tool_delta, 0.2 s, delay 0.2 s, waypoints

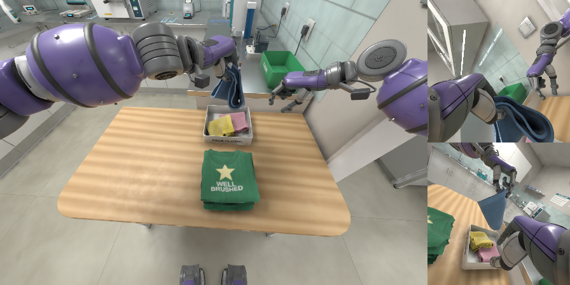R 213 293 387, -23 96 14, -83 -27 49, 17, tips 15 24 125, 15 70 125, 7 44 74, -10 40 66. L 51 200 409, 39 82 42, -56 57 -60, 1, tips 16 -35 124, 16 -57 124, 7 -45 63, -10 -43 55. Base. Head 0 52. Camera 1309, 0 78 62, 100 0 0

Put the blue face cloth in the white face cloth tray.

R523493495490492516502t500498500i500500500m500500500r500500500 L489496507500500500499t500489496i502511496m500500500r500500500 B500500500
